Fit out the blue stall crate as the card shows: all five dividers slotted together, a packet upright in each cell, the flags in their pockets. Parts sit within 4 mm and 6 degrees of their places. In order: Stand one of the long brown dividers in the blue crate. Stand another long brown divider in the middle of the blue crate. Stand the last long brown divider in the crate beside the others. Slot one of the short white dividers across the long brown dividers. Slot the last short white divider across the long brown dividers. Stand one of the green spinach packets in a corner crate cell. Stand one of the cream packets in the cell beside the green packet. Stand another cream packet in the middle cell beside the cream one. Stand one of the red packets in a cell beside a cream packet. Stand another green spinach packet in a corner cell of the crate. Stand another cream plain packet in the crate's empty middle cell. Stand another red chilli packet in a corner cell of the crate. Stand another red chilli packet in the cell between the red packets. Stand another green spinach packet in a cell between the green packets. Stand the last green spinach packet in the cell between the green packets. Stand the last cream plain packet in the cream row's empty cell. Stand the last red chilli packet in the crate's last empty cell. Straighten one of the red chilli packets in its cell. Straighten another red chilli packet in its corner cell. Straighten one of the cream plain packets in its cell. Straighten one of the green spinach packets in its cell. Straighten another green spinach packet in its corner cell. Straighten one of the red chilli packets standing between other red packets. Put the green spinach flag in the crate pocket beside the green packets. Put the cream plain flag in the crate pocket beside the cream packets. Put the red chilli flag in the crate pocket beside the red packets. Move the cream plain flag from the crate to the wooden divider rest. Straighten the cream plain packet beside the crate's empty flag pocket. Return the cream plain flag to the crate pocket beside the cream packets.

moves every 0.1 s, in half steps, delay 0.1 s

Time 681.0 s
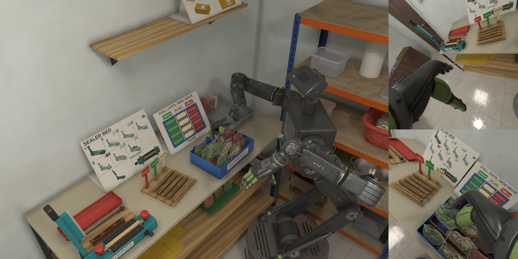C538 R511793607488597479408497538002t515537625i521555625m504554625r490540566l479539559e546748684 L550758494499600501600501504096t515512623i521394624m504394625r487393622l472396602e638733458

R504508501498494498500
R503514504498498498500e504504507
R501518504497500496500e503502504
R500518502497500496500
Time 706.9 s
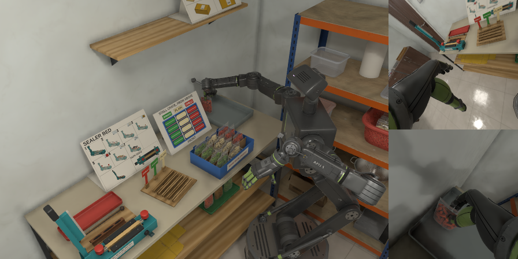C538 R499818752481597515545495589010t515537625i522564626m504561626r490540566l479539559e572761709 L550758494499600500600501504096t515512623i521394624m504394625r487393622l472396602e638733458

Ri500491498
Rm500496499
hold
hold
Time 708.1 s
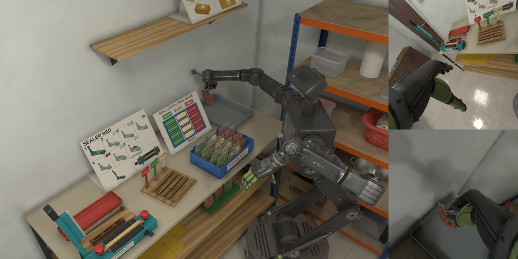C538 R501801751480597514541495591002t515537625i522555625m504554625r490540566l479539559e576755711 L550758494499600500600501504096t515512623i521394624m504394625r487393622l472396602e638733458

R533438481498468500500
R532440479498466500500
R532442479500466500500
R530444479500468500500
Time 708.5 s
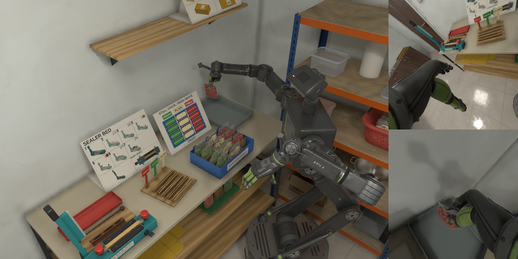C538 R507786747477597509519496598002t515537625i522555625m504554625r490540566l479539559e590753717 L550758494499600500600501504096t515512623i521394624m504394625r487393622l472396602e638733458

R530444479500468500500
R528444480500468500500
R529446482500470500500
R525454484500474500500
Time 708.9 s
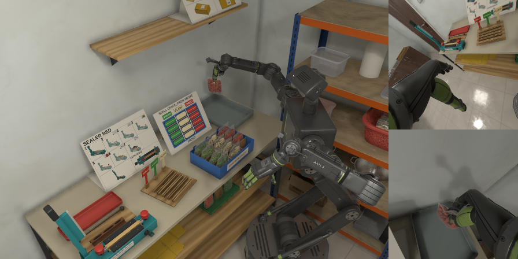C538 R514774743475597503494495600002t515537625i522555625m504554625r490540566l479539559e600753719 L550758494499600500600501504096t515512623i521394624m504394625r487393622l472396602e638733458

R520466488500478500500
R511482492
R502494498498496500500
R498498498
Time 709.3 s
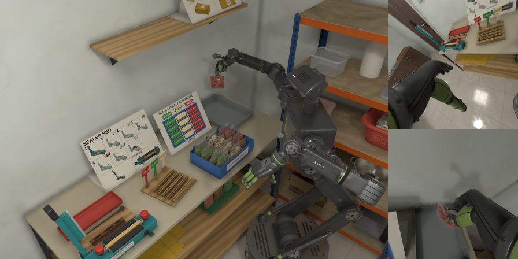C538 R518767740475597500479495598002t515537625i522555625m504554625r490540566l479539559e606754720 L550758494499600500600501504096t515512623i521394624m504394625r487393622l472396602e638733458

hold
hold
hold
R500498498
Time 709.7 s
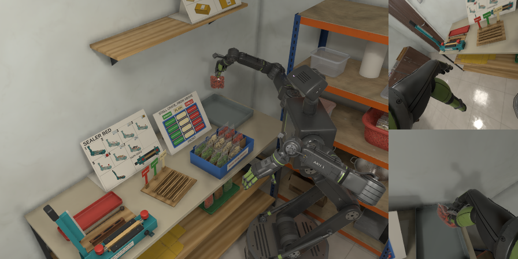C538 R518767740475597499478496598002t514537625i522555625m504554625r490540566l479539559e606754720 L550758494499600500600501504096t515512623i521394624m504394625r487393622l472396602e638733458

R499498496
hold
hold
hold
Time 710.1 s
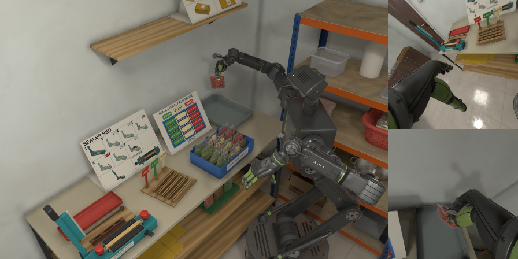C538 R518767740475597499478496598002t514537625i522555625m504554625r490540566l479539559e606753720 L550758494499600500600501504096t515512623i521394624m504394625r487393622l472396602e638733458

hold
hold
B501502499
B501503498
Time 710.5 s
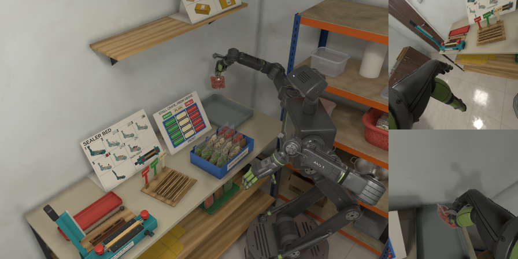C538 R518767740475597499478496598002t514537625i521554625m504554625r490540566l479539559e606753720 L550758494499600500600501504096t515512623i521394624m504394625r487393622l472396602e638733458

B501504498
B501504498
B502505497
B502506497
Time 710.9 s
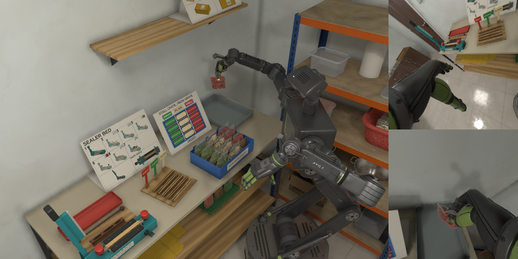C538 R518767739475597499479496598002t514538625i521554625m504554625r490540566l479539559e606753718 L549758493499600500600501503096t515512623i521394624m504394625r487393622l472396602e637733457

B502507497
B503507496
B503508495
R498498498 B503509495
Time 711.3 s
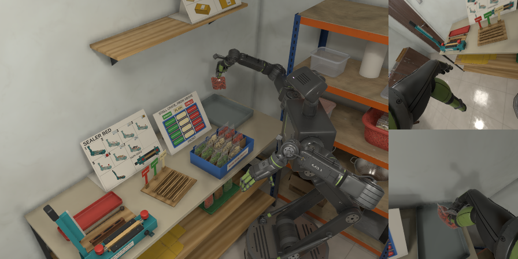C538 R519767737475597499480496598002t514538625i521554625m504554625r490540566l479539559e606753716 L547758491499600500600501502096t515512623i521394624m504394625r487393622l472396602e634733454

B503509495
B503509495
B503509495
B503510495
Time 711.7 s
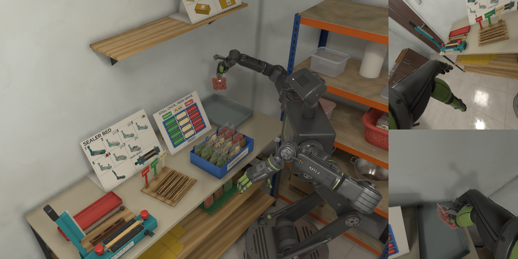C538 R520767735475597500482496598002t514538625i521554625m504554625r490540566l479539559e607753712 L544758488499600500600501500096t515512623i521394624m504394625r487393622l472396602e631733449

B503510495
B504510495
B504510494
B503510494
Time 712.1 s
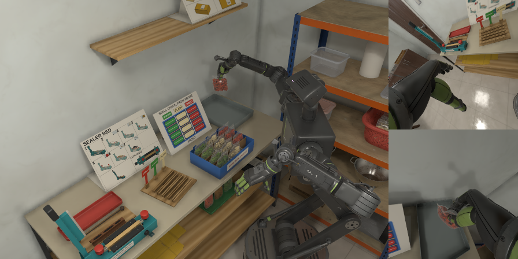C538 R521767732475597500483496598001t514538625i521554625m504554625r490540566l479539559e608753708 L542758485499600500600501499096t515512623i521394624m504394625r487393622l472396602e628733445

B503510495
B503510495
B503509495
B503508495
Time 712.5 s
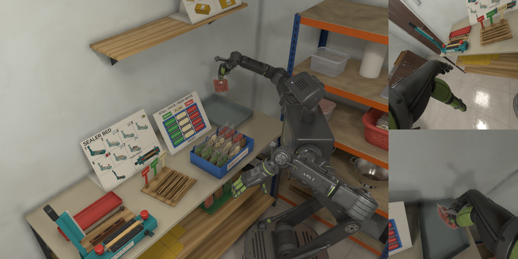C538 R522767729475597500485496599001t514538625i521554625m504554625r490540566l479539559e608753704 L539758482499600500600501497096t515512623i521394624m504394625r487393622l472396602e624733440

B503508496
B503508496
B502507496
B502506496
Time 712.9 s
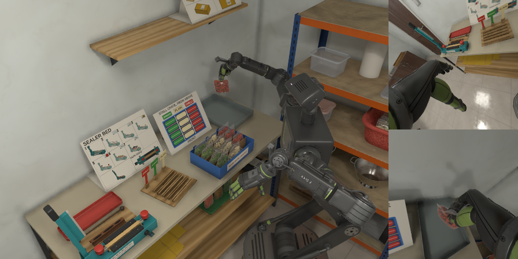C538 R523767727475597501486496599001t514538625i521554625m504554625r490540566l479539559e609753700 L536758479499600500600501496096t515512623i521394624m504394625r487393622l472396602e621733437

B502505497
B502505498
B501504498
B501503498
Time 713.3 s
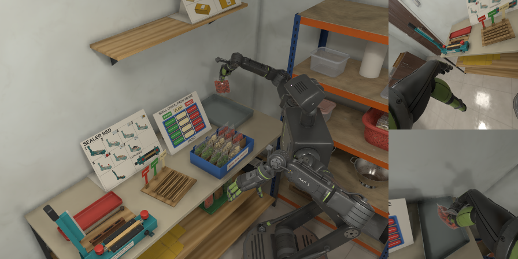C538 R524767725475597501487496599001t514538625i521554625m504554625r490540566l479539559e609753698 L534758478499600500600501495096t515512623i521394624m504394625r487393622l472396602e619733434

hold
B500501500
hold
B501501499
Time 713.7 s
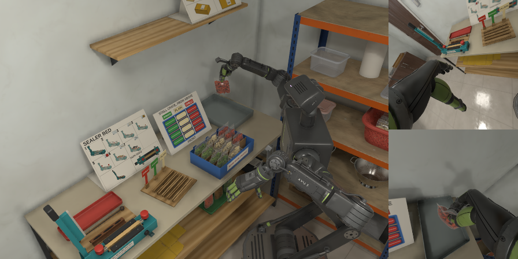C538 R524767725475597501487496599001t514538625i521554625m504554625r490540566l479539559e609753697 L534758477499600501600501494096t515512623i521394624m504394625r487393622l472396602e618733434

B501502499
B501504498
B501505498
B502505497
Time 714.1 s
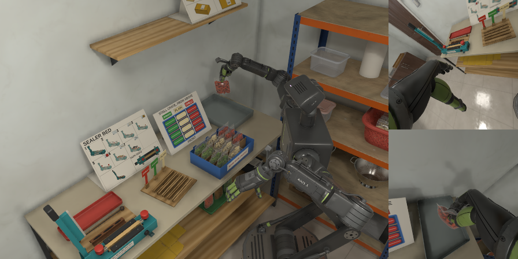C538 R524767725475597501488496599001t514538625i521554625m504554625r490540566l479539559e609753696 L533758477499600500600501494096t515512623i521394624m504394625r487393622l472396602e617733433

B502506496
B503507496
B503508496
B503509495
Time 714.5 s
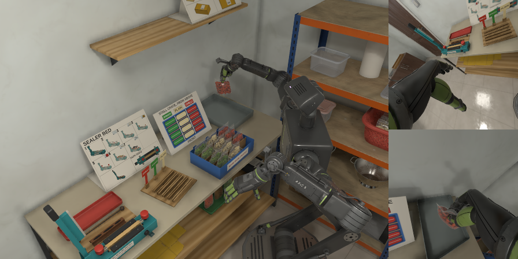C538 R525767723475597501489496599001t514538625i521554625m504554625r490540566l479539559e610753694 L531758475499600500600501493096t515512623i521394624m504394625r487393622l472396602e615733430

B503510495
B503510495
B503510495
B503509495
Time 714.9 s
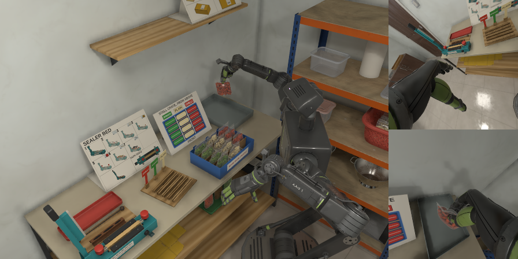C538 R525767720475597502490496599001t515538625i521554625m504555625r490540566l479539559e610753690 L528758472499600500600501492096t515512623i521394624m504394625r487393622l472396602e611733426

B504509495
B504509494
B503509495
B503509495
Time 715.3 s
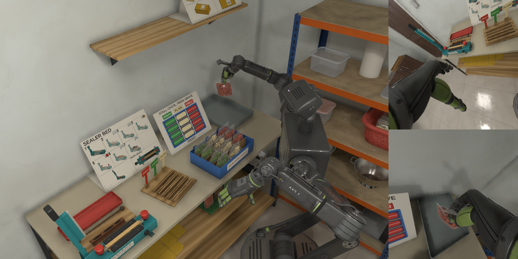C538 R526767718475597502492496600001t515538625i521554625m504555625r490540566l479539559e610753686 L525758470499600500599501490096t515512623i521394624m504394625r487393622l472396602e607733422

B503509496
B502507496
B502506497
B502505497
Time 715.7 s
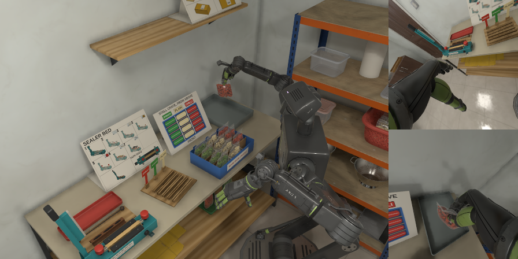C538 R527767715475597503493496600001t515538625i521554625m504554625r490540566l479539559e611753682 L522758467499600501599501489096t515512623i521394624m504394625r487393622l472396602e604733419

B501504498
B501503498
hold
hold
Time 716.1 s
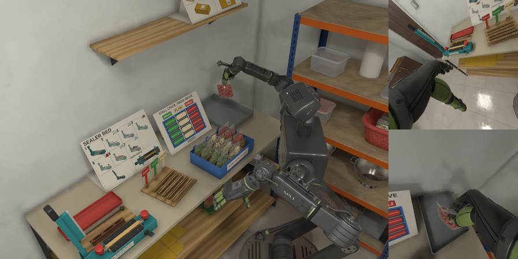C538 R527767714475597503494496600001t515538625i521554625m504554625r490540566l479539559e611753680 L521758466499600501599501488096t515512623i521394624m504394625r487393622l472396602e602733417

B500501500
B500502499
B501503499
B501503498
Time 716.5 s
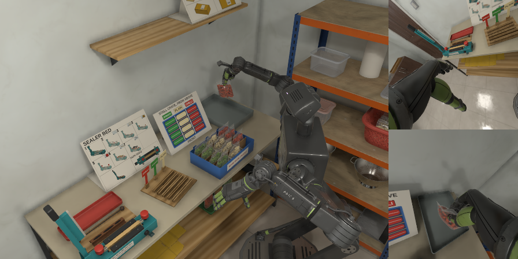C538 R528767714475597503494496600001t515538625i521554625m504554625r490540566l479539559e611753680 L520758466499600500599501488096t515512623i521394624m504394625r487393622l472396602e601733416

B501504498
B502505497
B502506497
B502506496
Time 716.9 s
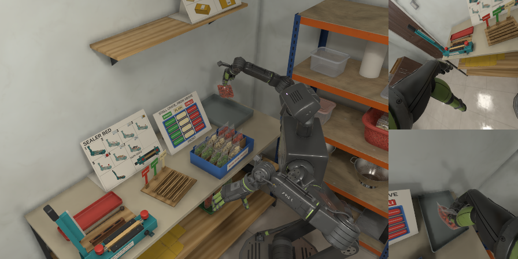C538 R528767712475597503495496600001t515538625i521554625m504554625r490540566l479539559e611753678 L519758465499600500599501487096t515512623i521394624m504394625r487393622l472396602e600733415

B503507496
B503508496
B503509496
B503509495
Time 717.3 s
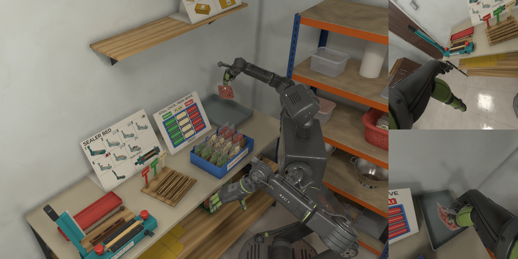C538 R528767711475597503496496600001t516538625i521554625m504554625r490540566l479539559e611753675 L517758463499600500599501486096t515512623i521394624m504394625r487393622l472396602e597733412

B503509495
B503509495
B503510495
B503510494
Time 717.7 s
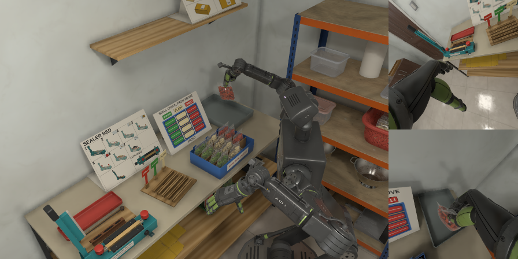C538 R529767708475597504497496600001t516538625i521554625m504554625r490540566l479539559e611753671 L514758460499600501599501484096t515512623i521394624m504394625r487393622l472396602e593733408

B504510494
B504510495
B503510495
B503510495
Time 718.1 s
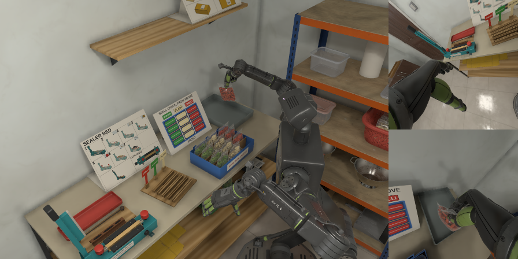C538 R530767705475597504499496600001t516538625i521554625m504554625r490540566l479539559e611753667 L510758458499600501598501483096t515512623i521394624m504394625r487393622l472396602e588733404

B503509495
B503509495
B503509495
B503508495
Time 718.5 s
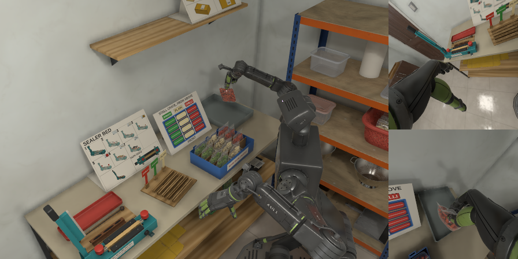C538 R530767702475597504501496600001t516538625i521554625m504554625r490540566l479539559e611753663 L507758455499600501598501481096t515512623i521394624m504394625r487393622l472396602e584733401

B503507496
B502507497
B502506497
B502505497
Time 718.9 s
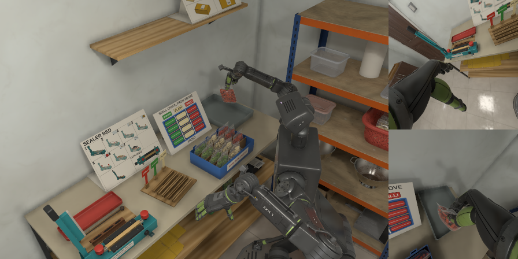C538 R530767700475597505502496600001t516538625i521554625m504554625r490540566l479539559e611753660 L504758453499600501598501480096t515512623i521394624m504394625r487393622l472396602e581733398

B501504498
B501503498
B501502498
hold
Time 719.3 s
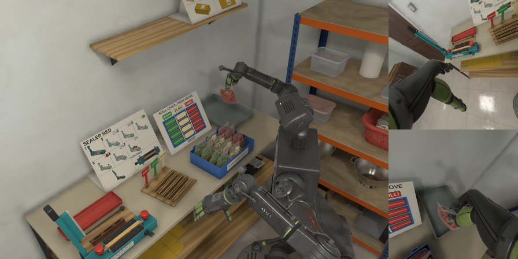C538 R531767699475597505503496600001t516538625i521554625m504554625r490540566l479539559e611753658 L502758452499600501598501479096t515512623i521394624m504394625r487393622l472396602e579733396

B500501500
hold
B500502500
B501502499
